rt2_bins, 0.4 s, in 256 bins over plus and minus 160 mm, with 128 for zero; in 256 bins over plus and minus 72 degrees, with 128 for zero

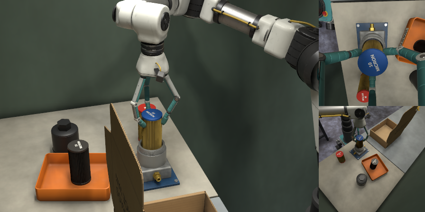R 499 -156 1005, 0 0 -100, 91 -41 0, 49, tips 0 -29 198, 27 16 199, -27 17 199. Base. Camera 673 1050 1739, -14 -86 -49, -99 16 0

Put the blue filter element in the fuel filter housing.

0 128 128 121 128 128 128 206 128 138 122 116 121 119 140 121 119 128 128 128
